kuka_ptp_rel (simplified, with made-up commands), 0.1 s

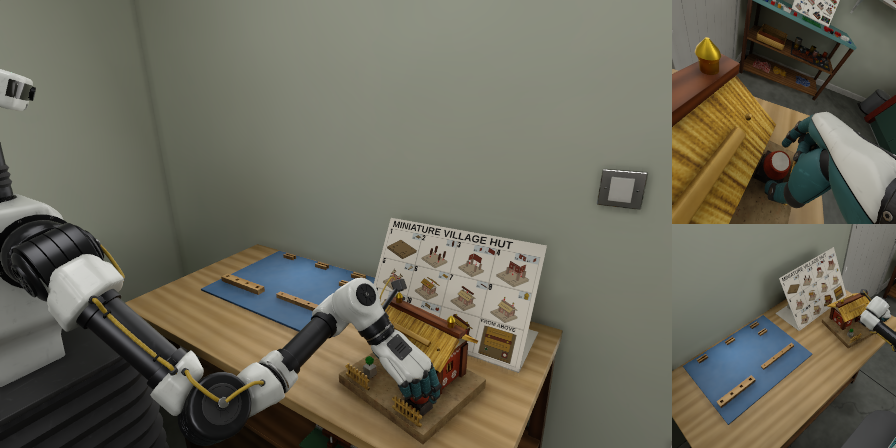R joints 14 45 89 5 -94 101, 432 -608 71, 24 -6 -97, -22 -98 1, 34, tips 15 13 124, 15 80 125, 6 43 74, -10 41 66, -21 39 60. Torso joints 322. Base. Camera -195 -898 665, 75 57 -33, 59 -81 -5

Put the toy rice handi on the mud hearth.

PTP_REL {A1 0.07, A2 1.31, A3 2.04, A4 1.34, A5 -2.07, A6 0.25}
